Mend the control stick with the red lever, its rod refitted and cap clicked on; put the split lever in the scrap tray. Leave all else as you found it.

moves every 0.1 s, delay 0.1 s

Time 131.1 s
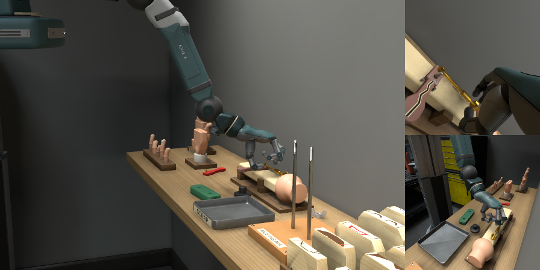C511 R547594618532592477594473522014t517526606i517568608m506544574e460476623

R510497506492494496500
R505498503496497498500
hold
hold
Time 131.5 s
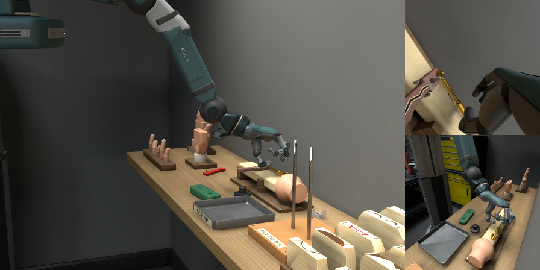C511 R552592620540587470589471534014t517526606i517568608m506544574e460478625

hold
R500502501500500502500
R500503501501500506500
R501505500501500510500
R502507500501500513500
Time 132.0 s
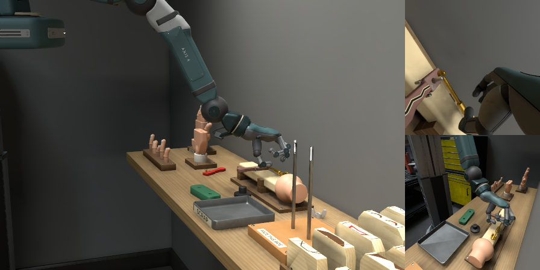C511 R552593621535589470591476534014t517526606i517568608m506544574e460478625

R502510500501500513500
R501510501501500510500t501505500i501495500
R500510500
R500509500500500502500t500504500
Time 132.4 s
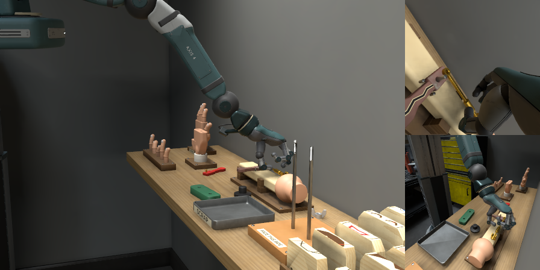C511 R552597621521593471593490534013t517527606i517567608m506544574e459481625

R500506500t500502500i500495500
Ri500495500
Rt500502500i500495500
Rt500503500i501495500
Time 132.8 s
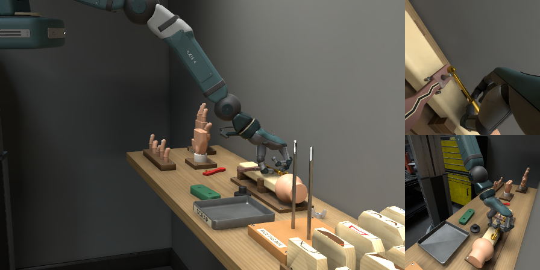C511 R552600621519594471594491534006t518531606i518560608m506544574e459485625

Rt500503500i501495500
Ri500499500
Rt500501499i500498498
Rt501503498i501496497m500500497
Rt501505497i501494496
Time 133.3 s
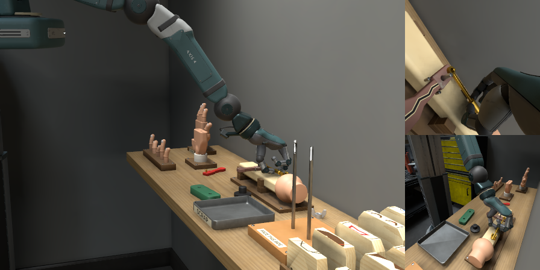C511 R552600621519594471594491534002t518533606i519557608m506544574e459484625

Rm500500497
Rt500506497i501493497m500500497
Rt500506498m500500497
Rm500500497
R500497500i501494497m500500497
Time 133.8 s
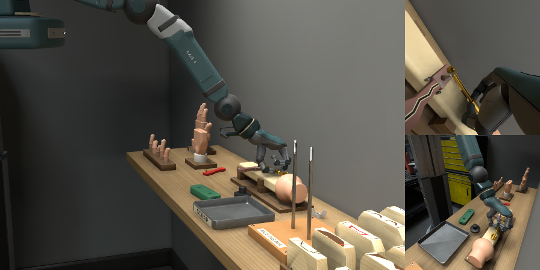C511 R552600621519594471594491534001t518534606i519556608m506544569e459485625

R500494500
R500492500m500500497
R500490500
R500487500m500500497
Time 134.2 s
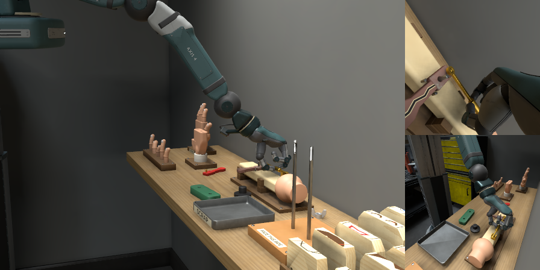C511 R552597621520594471594491534001t518534606i519556608m506544566e459482625

R500485500
R500489500
Rm500501499
hold
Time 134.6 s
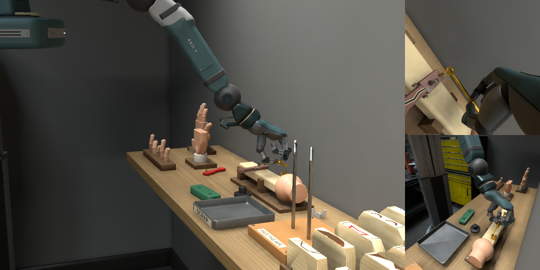C511 R552593621520594471594491534001t518534606i519556608m507544563e460476625

hold
R498495501
R493490503501501499500
R481492509504503496500
R467498516506504493500
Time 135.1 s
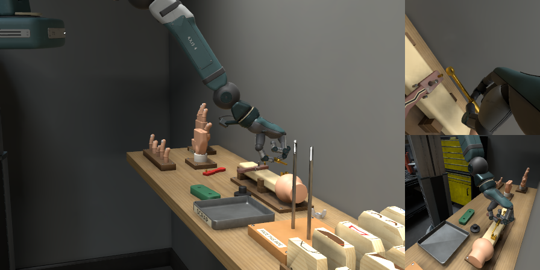C511 R551591621520594471594490534001t518534606i519556608m507545563e460473625

R458504520508504493500
R456509522509505495500
R456512522510505500500
R456513521509504504500
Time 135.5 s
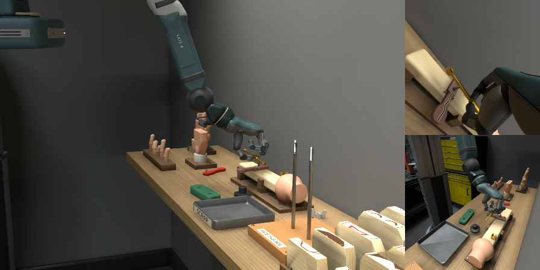C511 R533593630527595482594478525001t518534606i519556608m507545563e461465629

R458515522508504510500
R461519521508504515500
R469527518506504515500
R477535513504503513500
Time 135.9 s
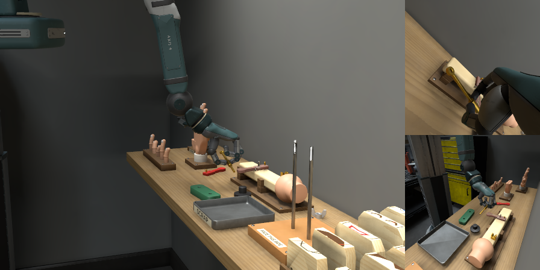C511 R517598637514599491598488518001t518534606i519556608m507545563e461464632

R487534507502501508500
R495527504501500504500
R499519502
R500514500500500500500t501504498i501495498
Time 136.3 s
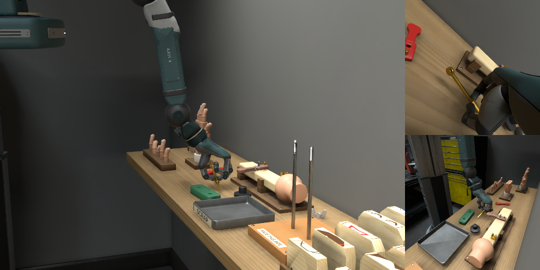C511 R509612641501600494599500515001t518534606i519556608m507545563e460473634

R500508500t500501499i500498499
R500504500t500499500i500501500
Rt500496501i500503500
R500501500t500494501i500505500
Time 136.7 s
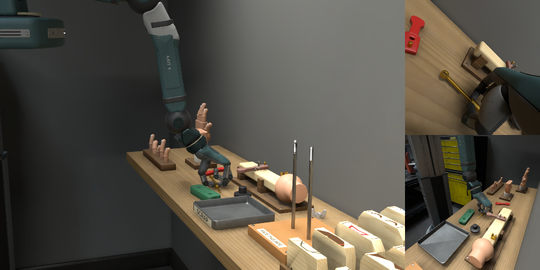C511 R509616641501600494599500515002t518534606i519557608m507545563e460478634

Rt499490500i498512500m500499505
Rt499490500i498513500m500499506
Rt499492500i498512500m500500506
Rt500495499i499508500m500500506
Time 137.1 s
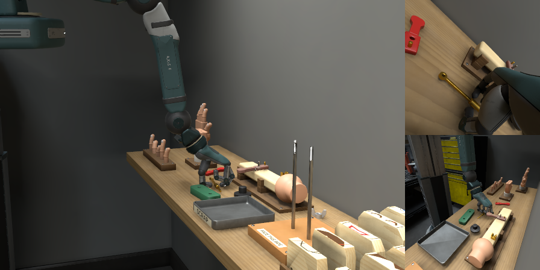C511 R509616641501600494599500515015t517525607i517566607m507544567e460478634

Rt500501500i499504501m500500506
Rt500503499i500497500m500499504
R500496500t500506499i501493499m500500499
R500491500t500507498i501492498m500500497
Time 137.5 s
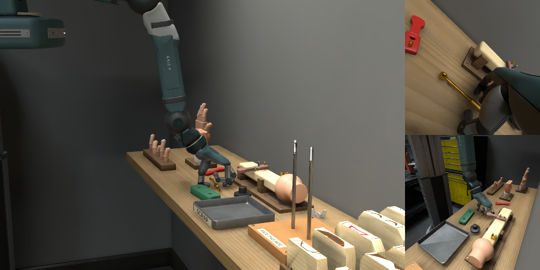C511 R509616641501600494599500515019t517523606i517571607m506543574e460477634

R501492500i501494499m500500497
Rt500498501i500501502m500500503
Rt500497502i500501502m500500503
Rt500494502i499507502m500500503
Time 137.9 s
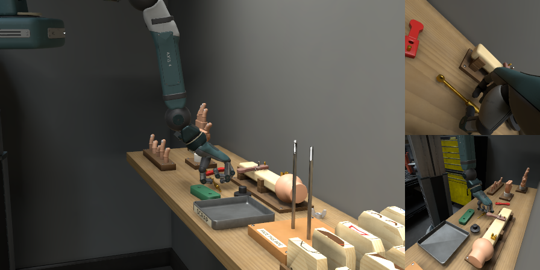C511 R509614641501600494599500515011t517528605i518565606m507543571e460475634

R500495500t498486505i497517507
R500488500t499483513i498525517
R505476499499499497500t499475517i499534515
R512466497497497494500t499473512
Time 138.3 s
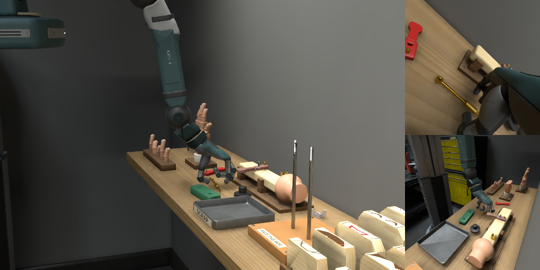C511 R510611641501600494599500515032t516515612i515581616m507543574e460473634

R521460495496495491500t502479504
R527460494494494488500t500489499i500502499
R531462493493493486500
R532463492492493485500
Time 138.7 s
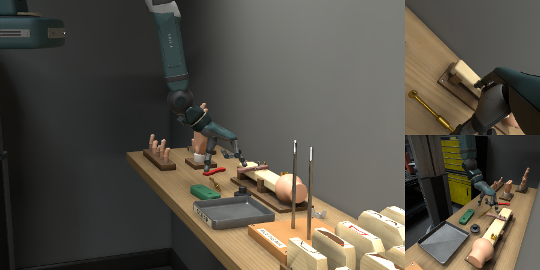C511 R518596639514598489597489522070t517489623i516604624m507543574e461462634

R531470492492494485500
R530477493492495486500
R521494495494496490500
R512509497496498494500
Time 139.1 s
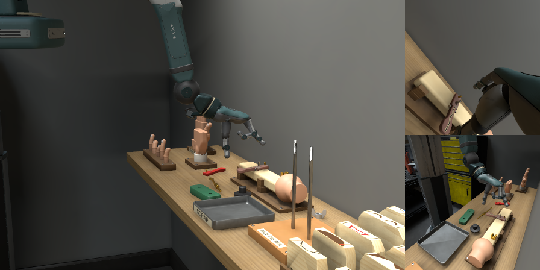C511 R532583637535592481590472532069t516488623i515601625m507543574e460458632

R505513498498499497500
hold
hold
hold
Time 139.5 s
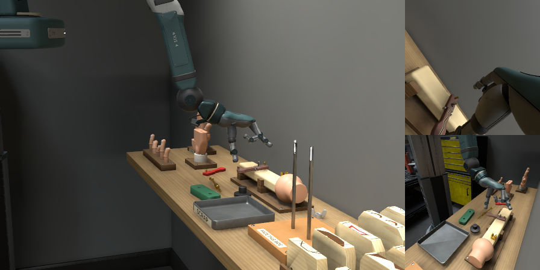C511 R535586636541589478588468535069t516488623i515601625m507543574e461463632

hold
hold
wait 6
R500502500500500502500
R501504500500500505500
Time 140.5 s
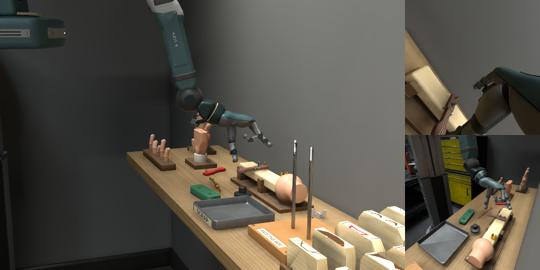C511 R535586636541589478588468535069t516488623i515601625m507543574e461463632

R502508500500500509500
R502510500500500513500
R502512500500500515500
R502512501500500514500
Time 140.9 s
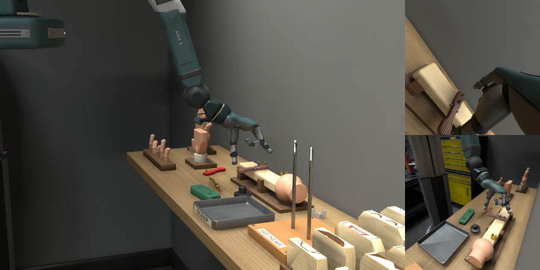C511 R536590636525594478592484535069t516488623i515601625m507543574e461464632

R501513501500500511500
R501512500500500508500
R500512500
R500510500
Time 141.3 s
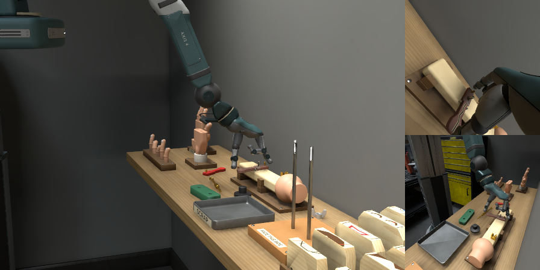C511 R536595636513596477593496535069t516488623i515601625m507543574e461467632

R500507500
R500503500
R500501500
hold
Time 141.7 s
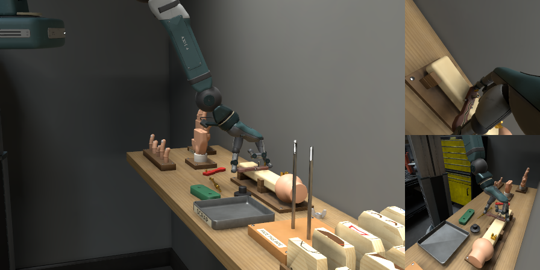C511 R536597636513596477593496535069t516488623i515601625m507543574e461470632

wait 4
Rt500511501i500496500
Ri500496500
Rt500508501i500501499
Rt499507502i500497501
Rt499511502i500490502m500500497
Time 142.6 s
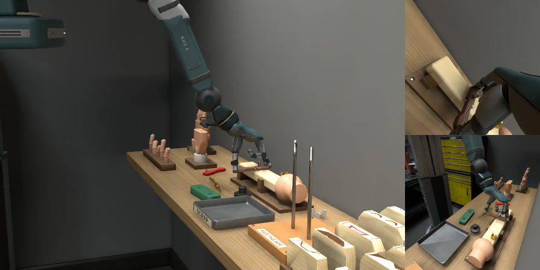C511 R535597636513596477593495535064t516493623i515601625m507543574e461470632

Rt500517503i500484503
Rm500500497
Rt501518502i500484503m500500497
Rm500500497
Rm500500497
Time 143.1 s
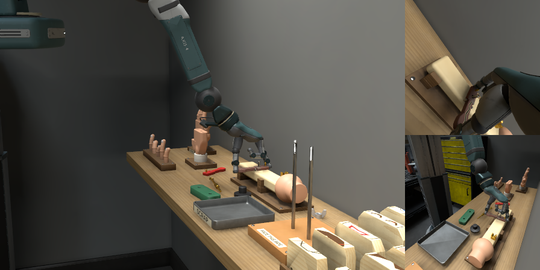C511 R535598636513596477593495535063t515494624i515600626m507544570e461470632

hold
Rt500517502i500485503m500500497
hold
hold
R500498500m500500497
